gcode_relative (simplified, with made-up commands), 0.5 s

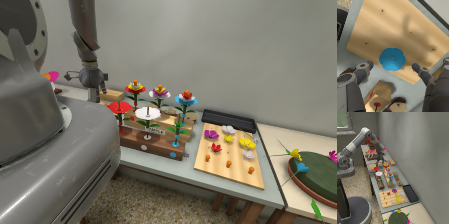R 545 273 86, 1 1 -100, 86 51 2, 105, tips 0 -65 176, 30 125 157, 0 63 178, -30 124 157. Base. Camera -23 -204 451, 85 19 -49, 27 -96 8

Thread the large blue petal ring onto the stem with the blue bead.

G91 G1 X3.5 Y-2.0 Z-35.7 A0.0 B0.0 C0.0 S106.3
